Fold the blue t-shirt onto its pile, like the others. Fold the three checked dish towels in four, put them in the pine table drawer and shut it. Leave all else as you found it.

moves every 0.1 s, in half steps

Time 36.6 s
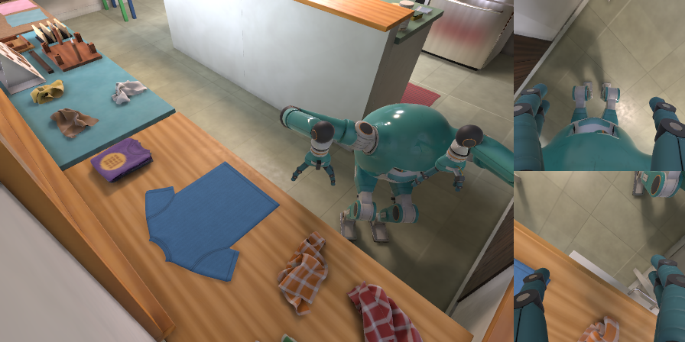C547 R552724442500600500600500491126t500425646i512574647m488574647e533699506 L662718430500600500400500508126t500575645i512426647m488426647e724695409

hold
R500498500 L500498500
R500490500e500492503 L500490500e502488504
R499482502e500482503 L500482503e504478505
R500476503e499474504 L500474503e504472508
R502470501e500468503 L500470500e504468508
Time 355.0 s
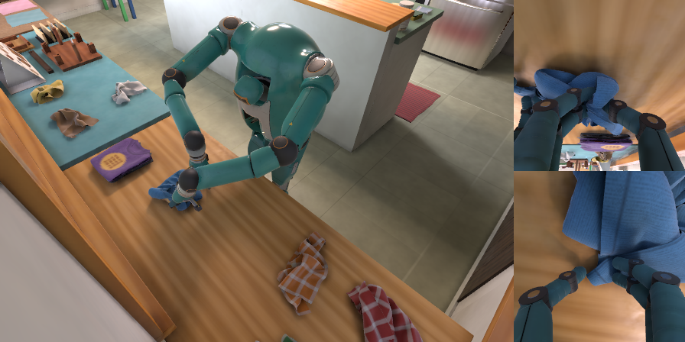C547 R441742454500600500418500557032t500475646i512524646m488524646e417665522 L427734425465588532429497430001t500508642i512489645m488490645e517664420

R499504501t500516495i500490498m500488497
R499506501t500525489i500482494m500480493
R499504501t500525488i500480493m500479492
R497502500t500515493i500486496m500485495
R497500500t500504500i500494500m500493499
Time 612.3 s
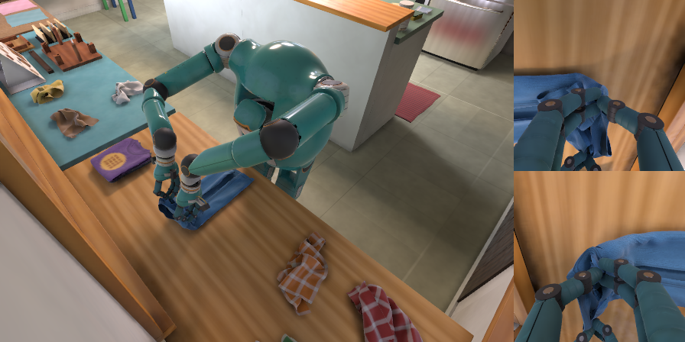C547 R416721422486596478564526572000t500495642i512507645m488507644e402668506 L438721398476596487437475427000t500506642i512494644m488494644e511623387

Lt500479487m500519491
hold
Li500518491
Lm500519490
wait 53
B497500500
B488499500
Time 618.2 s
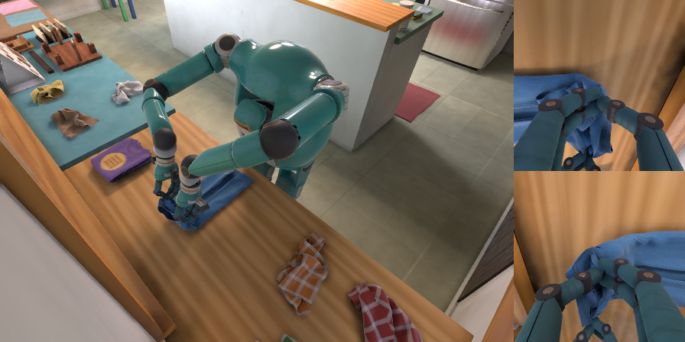C547 R416721422486597478564526572000t500495642i512507645m488507644e402668506 L438722398477596487437475427000t500506642i512494645m488494645e511623388

B476498500
B463497500
B453496500
B445495500
B439495499
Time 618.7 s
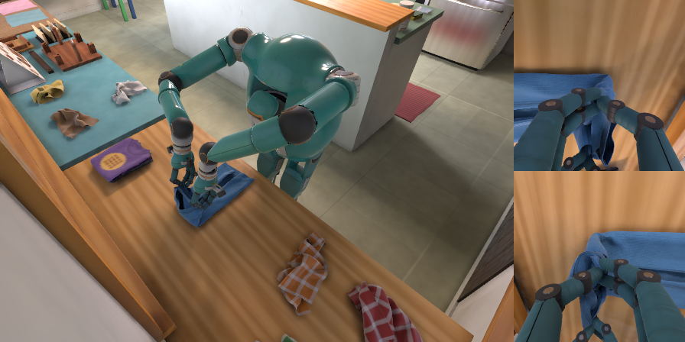C547 R430721438486597478564526572000t500495642i512507645m488506644e416668522 L452722414477596488437475427000t500506642i512494645m488494645e524623404

B437495499
B438495500
Rm500482491 B441495500
Ri500482490 B446496500
B454496500
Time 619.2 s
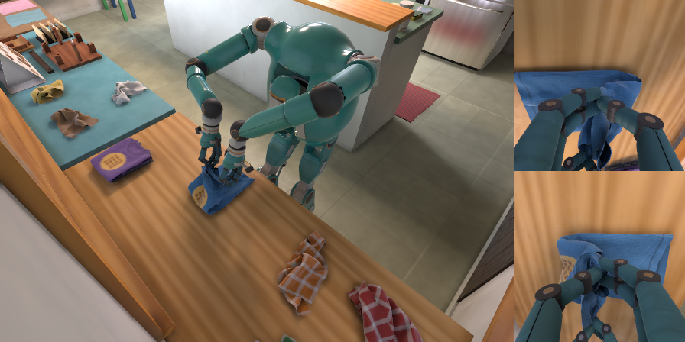C547 R452721463486596478564526572000t500495642i512507645m488506645e437668547 L474721439476596487437475427000t500506642i512494645m488494645e546623428

Rt500521488 B464497500
B476498500
B489499500
Ri500481490m500481490
Rt500521487
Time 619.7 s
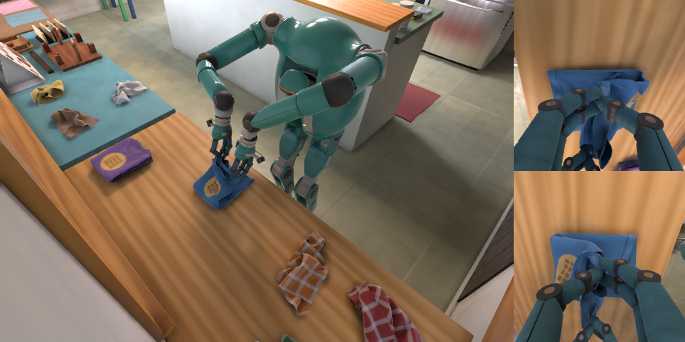C547 R459721472486596478564526572000t500496642i512507645m488507645e445668556 L481721448476596487437475427000t500506642i512494645m488494645e553623437

hold
hold
hold
hold
hold
